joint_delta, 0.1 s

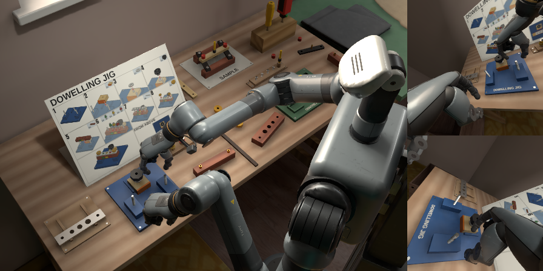R joints 49 26 -58 100 35 -68 35, 572 76 67, 0 0 -100, 78 62 0, 25, tips 17 16 124, 26 72 124, 6 44 75, -13 40 66. L joints -2 19 -10 144 4 -103 28, 439 247 126, 0 0 -100, -99 -15 0, 9, tips 17 -29 123, 25 -64 125, 6 -44 75, -13 -41 66. Torso joints 656. Base. Camera 54 770 1226, 30 -58 -76, -89 -46 1

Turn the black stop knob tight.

R523451486458488495515501t501501500i500503501m500500500r500501499 L500500500499500500500501t500500500i500500500m500500499r500500500 B500500500
